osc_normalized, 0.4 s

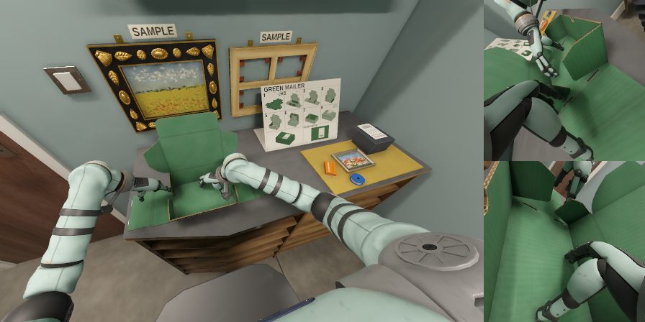R 465 -33 13, 3 1 -100, 66 75 3, 81, tips 13 -10 103, 17 89 104, 3 91 105. L 485 165 40, 16 3 -99, -11 99 1, 60, tips 13 11 103, 13 -88 104, 6 -37 63. Base. Head -18 44. Camera 101 -26 564, 64 -22 -74, -31 -95 2

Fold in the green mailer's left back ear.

[-0.002, -0.003, 0.001, 0.003, -0.002, 0.000, -1.00, -0.001, -0.008, -0.003, 0.000, 0.000, 0.000, 0.000, 0.000, 0.000, 0.117, -0.298, -0.087, 0.050, -0.496, 0.007, -0.53, 0.000, 0.000, 0.000, 0.000, 0.000, 0.000, 0.000, 0.000, 0.000, 0.000, 0.000, 0.000, 0.000, 0.000]
